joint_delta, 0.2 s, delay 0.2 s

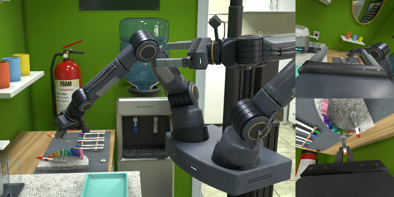R joints -35 57 -60 96 -19 22 76, 567 -356 124, 32 -55 -77, 86 51 0, 11. L joints -13 -31 -13 124 60 43 107, 356 161 499, 69 -72 -7, -67 -68 29, 110. Torso joints 502. Base. Camera 834 986 600, -44 -87 -24, -89 45 0

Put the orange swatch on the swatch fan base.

R510542516434521545522489 L500499500500500501500500 B500500500
